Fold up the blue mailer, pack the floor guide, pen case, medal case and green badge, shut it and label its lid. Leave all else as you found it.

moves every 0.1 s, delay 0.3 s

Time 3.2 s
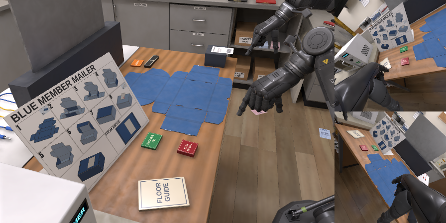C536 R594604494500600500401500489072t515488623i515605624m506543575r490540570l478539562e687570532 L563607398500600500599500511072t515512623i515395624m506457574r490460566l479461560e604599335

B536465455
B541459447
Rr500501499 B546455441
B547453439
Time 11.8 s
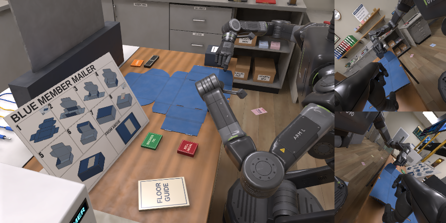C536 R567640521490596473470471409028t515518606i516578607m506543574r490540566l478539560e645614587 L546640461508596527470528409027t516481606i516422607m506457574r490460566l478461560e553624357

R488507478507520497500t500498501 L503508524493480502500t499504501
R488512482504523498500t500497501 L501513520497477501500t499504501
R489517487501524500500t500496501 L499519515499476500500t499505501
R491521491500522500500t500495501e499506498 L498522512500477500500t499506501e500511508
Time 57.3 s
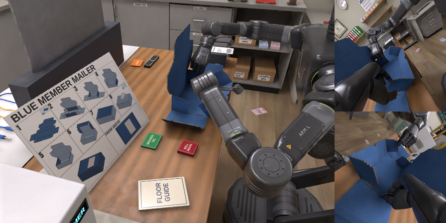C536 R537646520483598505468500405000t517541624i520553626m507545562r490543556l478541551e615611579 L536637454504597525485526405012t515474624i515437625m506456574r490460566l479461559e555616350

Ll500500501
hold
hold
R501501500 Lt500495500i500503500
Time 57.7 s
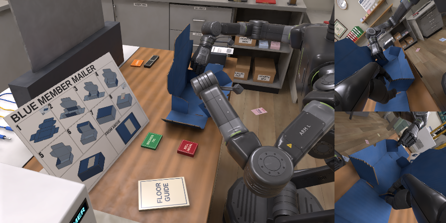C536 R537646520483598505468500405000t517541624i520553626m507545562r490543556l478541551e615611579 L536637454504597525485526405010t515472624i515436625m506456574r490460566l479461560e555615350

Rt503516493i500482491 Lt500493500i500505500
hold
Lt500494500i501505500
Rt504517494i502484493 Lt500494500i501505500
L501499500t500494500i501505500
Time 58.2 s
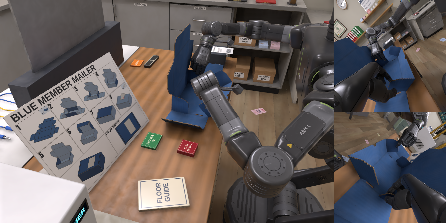C536 R537646520484599505468500405000t517540624i519553626m507545562r490543556l478541551e615611579 L536637454504597525485526405007t515469625i515437625m506456575r490460566l479461560e555615350

Lt500494500i501505500
Li500505500
L500499500t500497499i500503500
L497500502499500498500t501492497i501507497m500500499l500500499
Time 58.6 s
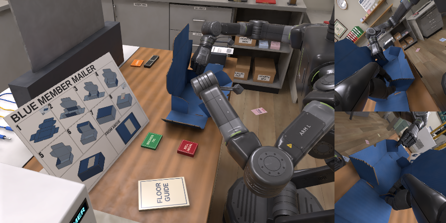C536 R537646520484599505469500405000t516540624i517552625m507545562r490543556l478541551e615611579 L536637454504597525485526405000t515461625i516443626m506456575r490460566l479461560e555615350

L492501503499500496500t501485494i502513494m500500497r500500497l500500497
L487503505498500494500t502481492i503517492l501500497
L485504505498500493500t502483493m500500497r500500497
L485506505497500493500m500500497r500500497l501499498
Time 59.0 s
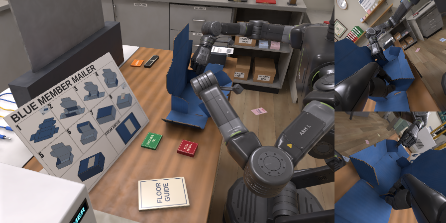C536 R537646520484599505469500405000t516540624i517553625m507545562r490543556l478541551e615611579 L536637454505597525485525404000t515460625i516445626m506456574r490460566l479461559e555615350

L484509505497500493500m500500497l501500498
L485511505497500493500m500500497r500500497l500500498
L486513505497500492500m500500497r500500497l500500498
L488514504497500493500
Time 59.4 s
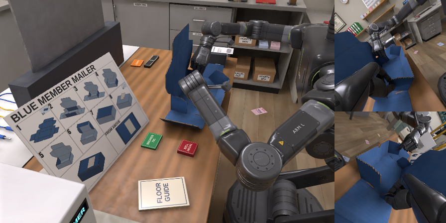C536 R537646520484599505469500405000t516540624i517553625m507545562r490543556l478541551e615611579 L530639456514597522487524404000t515457624i516445625m506456570r490460562l479461556e551617356

L490514503498500493500t501484494m500500497r500499498l500499498
L495514502
L499513501499499499500
L501512500m500499497r499499499l500499499
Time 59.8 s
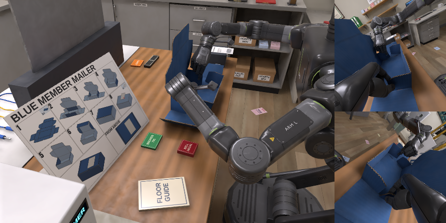C536 R537646520484599505469500405000t516540624i517553625m507545562r490543556l478541551e615611579 L525643458524595518489521403000t515457624i516445625m506456567r491460559l479460553e548619363

hold
hold
Lr500498500
hold
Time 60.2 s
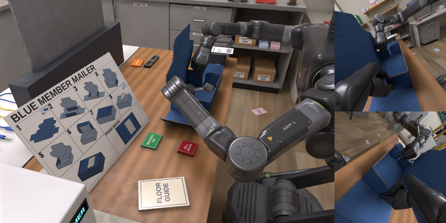C536 R537646520484599505469500405000t516540624i517553625m507545562r490543556l478541551e615611579 L523645459526595519490522403000t514456624i516444626m506455564r490460557l479459552e547620364

Rt502508497i501492497 L500511500
Rt500499500i500499500 L500513500
R499498500i500501500 L501515501
R499497500t500499500i500501500 L501516501
R499487501t501499500i500502500 L501517502
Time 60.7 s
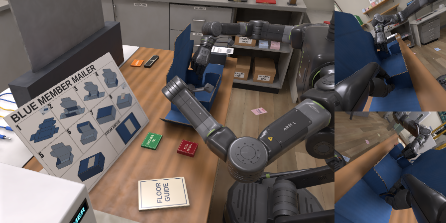C536 R537646520484599505469500405000t516540624i516553625m507545562r490543556l478541551e615611579 L523645459525595519490522403000t514456624i516444626m507455563r490459555l478458551e547620364

R500471501t501498500i500503500 L501517503
R503454505499500500500t500492499i499509499m500499504r500500503l500500502 L502517506
R507443511497500499500t499490500i499510500r500499503l500499503 L503517508
R512449526493501497500t499492500m500499508r500498507l501498506 L503516508
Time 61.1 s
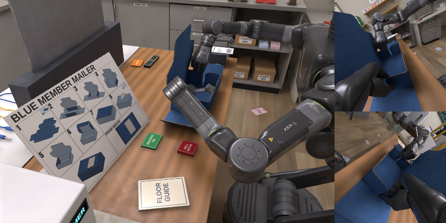C536 R537643520484599505469500405000t516538625i516555626m507545562r490543556l478541551e615611579 L523645459524595520490523403000t514456624i516444626m507455563r490459554l478459551e548621364

R519467542489502495500m500500505r500499504e528490514
R521486549487502494500r500499503l500500503e535498515
R520495545487502495500m500500502r500500502l500500502
R514499535490501496500m500500502
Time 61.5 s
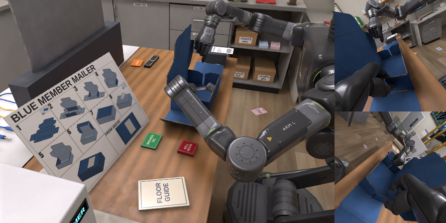C536 R542623526485599499468495405011t515528624i516565626m507544569r490541561l479540556e616604581 L524646462524595520490523403000t513456624i516444626m507455563r490459554l478459551e547621365

R510500526493501496500r500500502l501499502
R506501517495500497500m499500502r500500502
hold
Rm500500502
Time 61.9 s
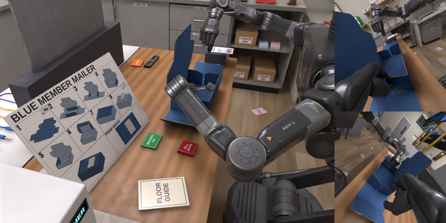C536 R550621542491598484465482408012t515528624i515566626m507544572r490541564l478540558e629604586 L524646462524595520491523403000t513456624i516444626m507455563r490459554l478459551e547621365

hold
Rm500500501r500500501
hold
hold
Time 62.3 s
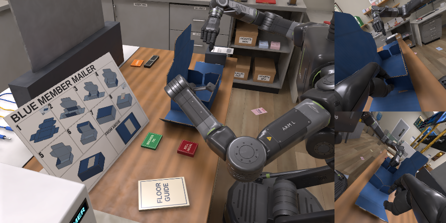C536 R552621545492598480465479409012t515528624i516566626m506544573r490541565l479539559e632604587 L524646462524595520491523403000t513456624i516444626m507455563r490459554l478459551e547621365

R497500501
R496501501
hold
hold
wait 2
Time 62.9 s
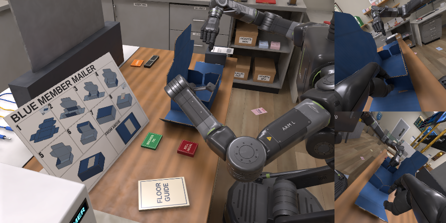C536 R551621545492598481465479409012t515528624i516566626m506544574r490541566l479539559e631604586 L524646462524595520491523403000t513456624i516444626m507455563r490459554l478459551e547621365

Rt500496501i500506501m500500504
Rt499484502i500517502m499505523
Rt500471501i502530501m498528544
Rt500468498i506531498m498551544
Rt501475496i506522496m501551526
Ri506511497m502536507
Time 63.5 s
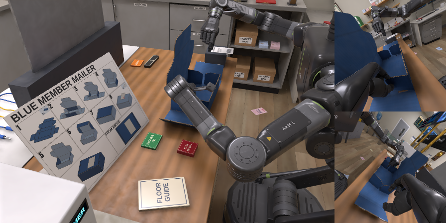C536 R551621545492598481465479409028t515518626i516578628m506545589r490541566l479539559e631604586 L524646462524595520491523403000t513456624i516444626m507455563r490459554l478459551e547621365

Rm502518500
hold
hold
R503511507499500500500t500510502i500496501m500495500
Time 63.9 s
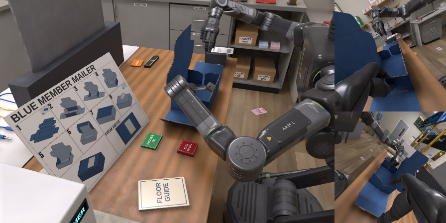C536 R551621545492598481465479409096t515489623i522603625m506601626r490541566l479539559e631604586 L524646462524595520491523403000t513456624i516444626m507455563r490459554l478459551e547621365

R509523513498500501500t500516502i500491501m500489500
R512534518497500501500t499517501i500490500m500488500
R512536517497499501500t499512500i500493499m500488500
R508534512t500511500i500493499m500488500
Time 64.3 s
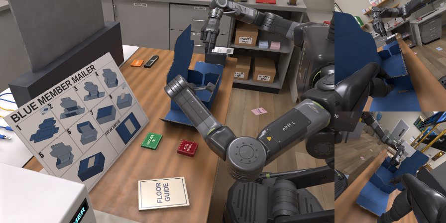C536 R552623546492598480465478409094t516493624i523600626m506603625r490541566l479539559e632605587 L524646462524595520491523403000t513456624i516444626m507455563r490459554l478459551e547621365

R503530506498500500500t500513500i500489500m500488500e510505501
R497524495499500500500t500514500i500489500m500488500
R494520488t500511500i500489500m500488500
R492517484t500502500i500489500m500489500
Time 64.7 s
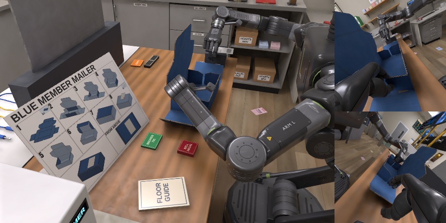C536 R557637552491597477466475409063t515510625i523589626m506587625r490541566l479539559e641609588 L524646462524595520491523403000t513456624i516444626m507455563r490459554l478459551e547621365

R493515486t500502500i500490500m500495500
R495509491t500502500i500494500m500496500
R497504496t500502500i500499500
Rt501508498i500497499m500495499r500500498l500500499
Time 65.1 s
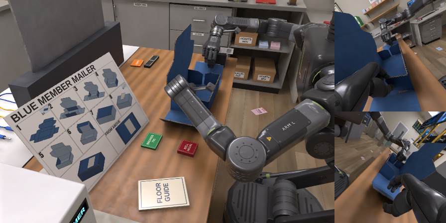C536 R555645547491597476466474410038t515521625i523575626m506572625r490541566l479539559e640611587 L524646462524595520491523403000t513456624i516444626m507455563r490459554l478459551e547622365

Rt500501500i500499500m500499500r499500500l500500501
hold
Rt500502500i501496500m500496500r500500501l500500501
Rt500504500i500495500
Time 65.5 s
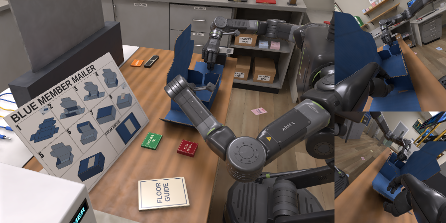C536 R555646546491597476466474410028t515526624i523570625m506568625r490541565l479539559e640613587 L524646462524595520491523403000t513456624i516444626m507455563r490459554l478459551e547622365

Rt500505500i500495500m500495500
Rt500503500i500495500m500496500
Rt500504500i500495500m500496500
Rt500504500i500495500m500496500
Ri500495500m500496500
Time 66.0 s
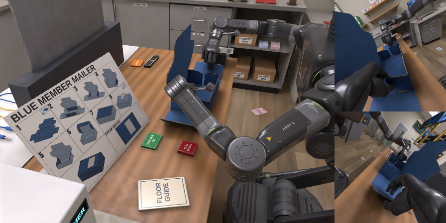C536 R555646546491597476466474410021t515528624i524565625m506564625r490541566l479539560e640613587 L524646462524595520491523403000t513456624i516444626m507455563r490459554l478459551e547622365

Rt500504500i500495500m500496500
Rt500504500i500494500m500496500
Rt500504500i500494500m500496500
Rt499500500i500497500m500495500
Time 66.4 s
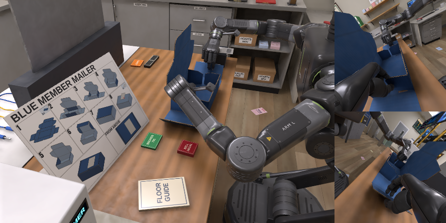C536 R555646546491597476466474410012t515532624i524559626m506560625r490541566l479539560e640612587 L524646462524595520491523403000t513456624i516444626m507455563r490459554l478459551e547622365

Ri500500499m500495500
R497497498501500499500t500507498i499495498m500499499l500500499
R495490492503500499500t502518495i498491497m500495497r500500498l500500498
R492481484505500498500t503526490i497487495m499491494r500500497l501500497
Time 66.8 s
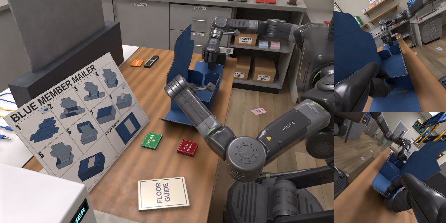C536 R555646546491597476466474410006t515534625i524555626m506555626r490541566l479539560e640612587 L524646462524595520491523403000t513456624i516444626m507455563r490459554l478459551e547622365

R490474478507500497500t503524490i496486494m499489494
R489470473510500496500i496485494m499489494r500500497l501501497
R487468468511500496500r500500497
R485470465511500496500t503520491l500500498e464482491
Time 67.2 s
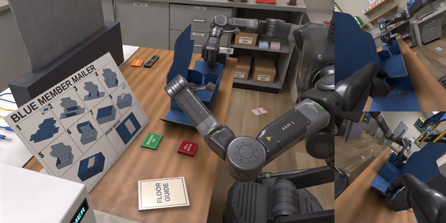C536 R554642543492597479465478409000t515539624i524553626m506554625r490540564l479539558e637611587 L525646463524595520490523403000t513456624i516444626m507455563r490458555l478458551e547622366

R485474463509500496500r500500497l500500498e462482488
R484479461508500497500e463484486
R484485460506500497500r500500497l500501498e463487483
R484491462506500498500
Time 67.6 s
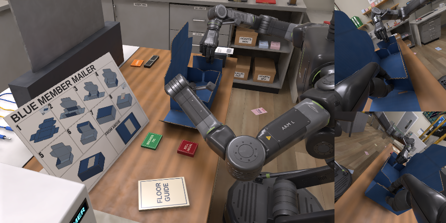C536 R550631532497600493464493407000t515541623i524553626m506553625r490540561l479540555e625606584 L525645463524595520490523403000t512456624i516445626m507455563r490458555l478458551e547621366

R486495466505500498500
R492499483501499500500r499501498l500501498
R502501509496499501500
R507503523493500502500
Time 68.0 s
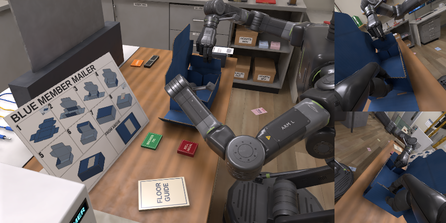C536 R544624518502600504464504407000t515540623i524553626m506553625r491540558l479540553e610600578 L525646463524595519490522403000t511455623i516444626m507455562r489458555l478458551e547622366

R505503518t502520492r500502499
hold
hold
hold
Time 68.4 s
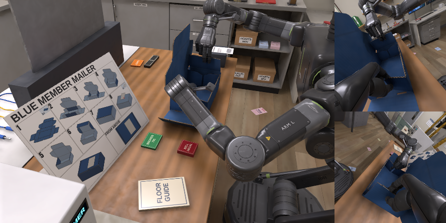C536 R544623517501600502464502407000t515540623i523552626m506553625r490541556l478541551e610600578 L525646463524595519489522403000t510454623i516444626m507455562r489458555l478458551e547622366

R498501502t502519492l500501500
R503503515498500501500t501509497i499493497m500495497
R507503528496500501500t500499500i500501500m500501500l500499500
R509499533495500502500l500499500
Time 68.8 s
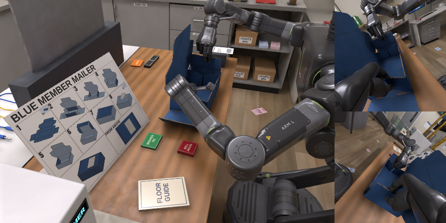C536 R545623519500600500464500407000t515540623i523552626m506553625r490543556l478541551e612601579 L525646463524595519489522403000t510454623i516444626m507455562r489458555l478458551e547622366

R508492531494500502500t500498500i499501500m500501500e525499511
R507486531491500503500t500498500i499502500m500502500
R506484534488500504500t500497500i500503500m500503500
R512494539486500505500t500491500i500512499m500510500r500499502l501498502
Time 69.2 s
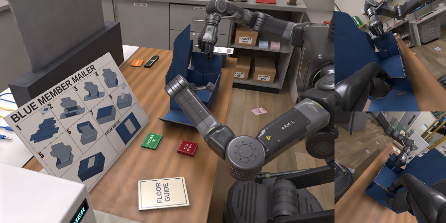C536 R548624527498600496464496407001t515538623i524554626m506554625r490543556l478541551e619603582 L525646463524595519490522403000t510454623i516444626m507455562r489458556l478458551e547622366

R518509543484500505500t500488501i500512499m500512500r500498506l501499505
R519529535483500505500t500491501i500511500m500510500r500499505l501499504
R514544519484500505500r500499503e536515504
R506551502486500505500t500498500r500498503l500500502
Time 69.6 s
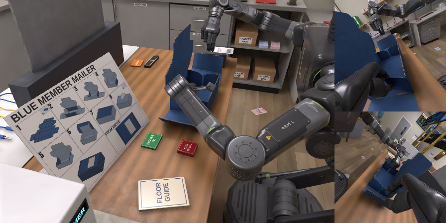C536 R552619540492598481465480409009t515534623i523558626m506559625r490543556l478541551e630604586 L525646463524595519489522403000t510454623i516444626m507455562r489458555l478458551e547622366

R499551492488500504500r500498504
R495543487491500503500r500499503
R493535485493500502500r500500502l500500502
R489523483495500502500r500501501
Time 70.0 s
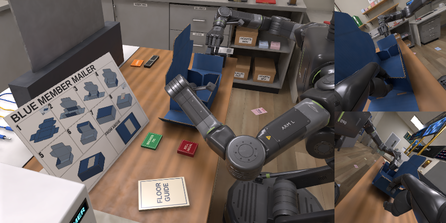C536 R558633549484590460467457416028t515525624i523569626m506568625r490540562l478539555e645610588 L525646463524595519490522403000t510454623i516444626m507455562r489458556l478458551e547622366

R485514481496500501500r500501501
R483500483496500501500r500501501l501500501
R484488486497500501500l501500501
R484481487497500501500m501501500
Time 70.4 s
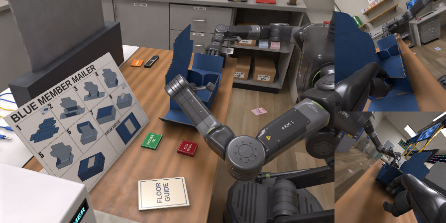C536 R556647543481585450470447421029t515525624i523569626m506568625r490539565l478539558e645618586 L525646463524595519490522403000t510454623i516444626m507455562r489458556l478458551e547622366

R484480485498500501500
R486480481498500501500e487497498
R488479478498500501500m500501501e489495499
R489480475497500501500
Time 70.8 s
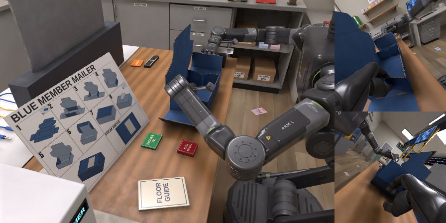C536 R550644537479582446471443424029t515525624i523569626m506568625r490540566l479539559e639620585 L525646463524595519490522403000t510454623i516444626m507455562r489458556l478458551e547622366

R489483474
R492489482
R496496491499500500500i501502500
hold
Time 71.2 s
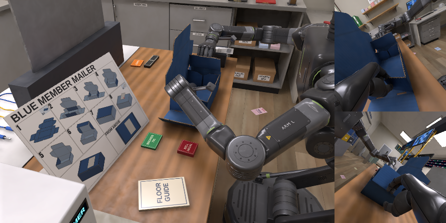C536 R545636529478580444472440426029t515525624i523568626m507569626r490540566l479539559e634619584 L525646463524595519490522403000t510454623i516444626m507455562r489458556l478458551e547622366

R498501500
Rm500500499
R496500495i500502500
R493498486
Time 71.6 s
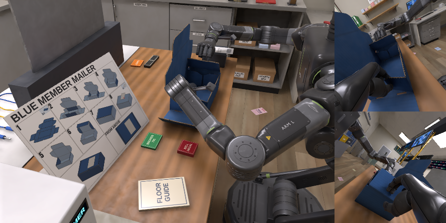C536 R544633524478579442472438427029t515525624i524568625m507569626r490540566l479539559e632620584 L525646463524595519490522403000t510454623i516444626m507455562r489458556l478458551e547622366

R492498481502500499500
R493499481506500497500
R495502486510500496500m500500501
R497504489514500495500
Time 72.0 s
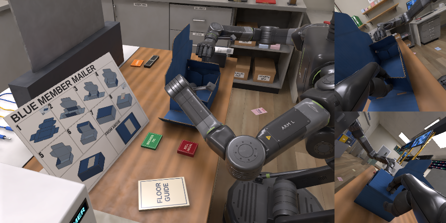C536 R543633523478579442472438427028t515525624i524568625m507569625r490540566l479539559e631620583 L525646463524595519490522403000t510454623i516444626m507455562r489458556l478458551e547622366

R499508491516500494500e488481501
R499511492518500493500i500499500m500502501
R499513494519500493500
R500514496519500493500m500502501
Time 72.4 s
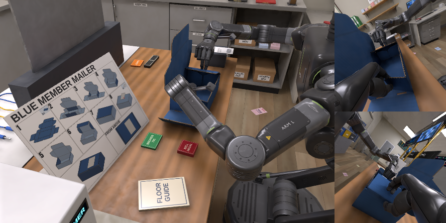C536 R542633517482586452469449420029t515525624i524570625m506567625r490540566l479539559e627617583 L525646463524595519490522403000t510454623i516444626m507455562r489458556l478458551e547622366

R500516498519500493500
R500517500518500493500
R500516501515500494500
R500517502511500495500m500498500
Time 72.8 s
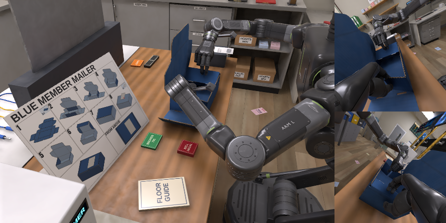C536 R542638516490596475465473410030t515525624i524569625m506570625r490540566l479539559e621610582 L525646463524595519490522403000t510454623i516444626m507455562r489458556l478458551e547622366

R499514501508500497500i499497500m500497500
R498514502508500497500
R499517502509500496500i499495500m500496500
R499519502508501495500m500495499
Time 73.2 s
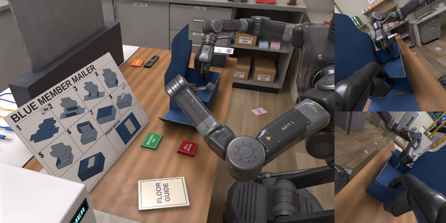C536 R543643516498600495464494407032t515525624i524572625m506572626r490540565l479539559e615607580 L525646463524595519490522403000t510454623i516444626m507455562r489458556l478458551e547622366

R500520503507501494500i500495499r500499505
R500520503506500494500
R501519504505500495500
Rr499500509
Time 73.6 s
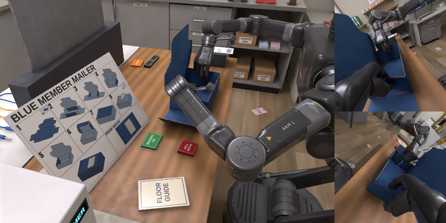C536 R543644516499600505464504407030t515525624i523570626m507570626r490540560l479539559e612605579 L525646462524595519490522403000t510454623i516444626m507455562r489458556l478458551e547622366

R502513505499500496500m499499500r499500510
R502505506495500497500r499500511e505501503
R502500506493500498500m499500499r500500512
R501497505493500499500i500499500m500500499r500500511
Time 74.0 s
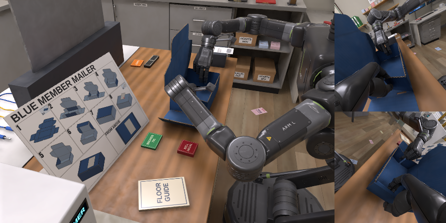C536 R542645515500599512464511408028t515525624i524567625m507567625r490540558l479539559e610604578 L525646462524595520490523403000t510454623i516444626m507455562r489458556l478458551e547622366

R500498504i500499500r500502510
R499500503497501498500
hold
R498502501499500499500r500502504
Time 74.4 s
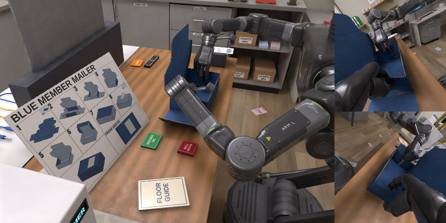C536 R543643516500600506464506407029t515525624i524569625m506569625r490539567l479539559e612603579 L525646463524595519490522403000t510454623i516444626m507455562r489458556l478458551e547622366

Rm501498500r500501502
Rt500502500m501500500r500501499
Rt500504500i500499500r500500496
hold
Rt500504500r500499497
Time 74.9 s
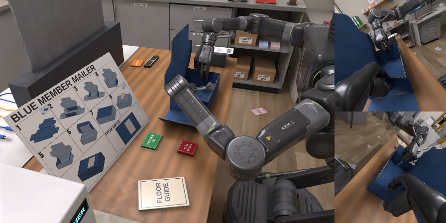C536 R543642517500600504464504407030t515525624i524569626m506569625r490540571l479540559e613603579 L525646463524595519490522403000t510454623i516444626m507455562r489458556l478458551e547622366

R499502501t500503500
Rt500503500r500500499
Rt500503500
Rt500503500
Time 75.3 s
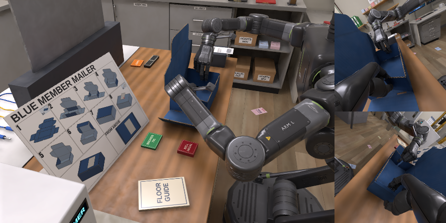C536 R543643517501600504464504407026t515529624i524570626m507570625r490540567l479539559e612604579 L525646463524595519490522403000t510454623i516444626m507455562r489458555l478458551e547622366

Rt500503500
Rt500503500
Rt500503500
hold
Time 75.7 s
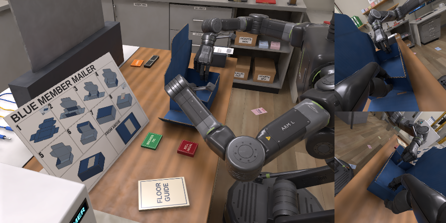C536 R543643517501600504464504407022t515532624i524570626m507570625r490540566l479539559e613604579 L525646463524595519490522403000t510454623i516444626m507455562r489458556l478458551e547622366

Rt499503500
hold
Rt500503500
Rt500503500
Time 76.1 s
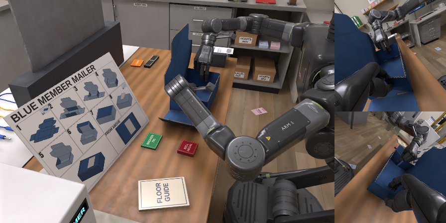C536 R543643517501600504464504407019t516536624i524570626m507570625r490540566l479539559e613604579 L525646463524595519490522403000t510454623i516444626m507455562r489458556l478458551e547622366

Rt500503500
Rt500503500
Rt500503500
Rt501504498i499495499m499497499
